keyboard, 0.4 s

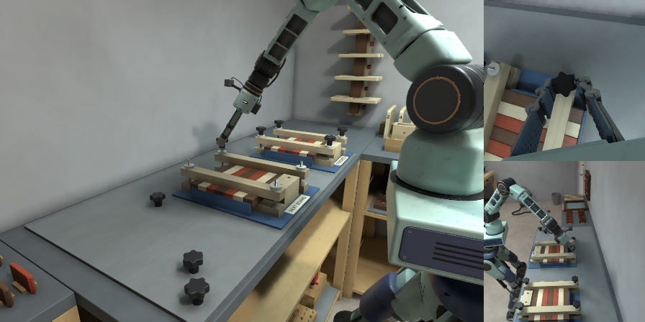R -63 258 1001, -51 86 5, 9 0 100, 35. Base. Camera 401, 0 32 95, 100 0 0

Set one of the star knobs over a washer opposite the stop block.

> f9 j1 x35
